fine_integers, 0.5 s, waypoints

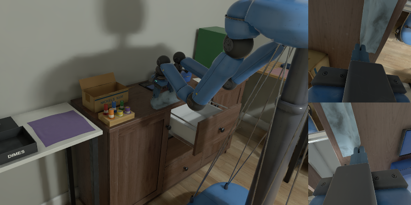R 591 3 867, 17 1 -99, 99 4 17, 3. L 583 142 867, 17 0 -98, -98 -4 -17, 3. Base. Camera -430 1144 1511, 64 -63 -44, -67 -74 7
59104,344,86746,20957,21784,1851,260,58263,14225,86713,-21698,20890,-1870,282,0,0,0

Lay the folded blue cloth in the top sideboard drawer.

51162,-3640,90850,19989,20556,3757,0,50573,9987,90520,-20570,19893,-3664,17,48,62,1
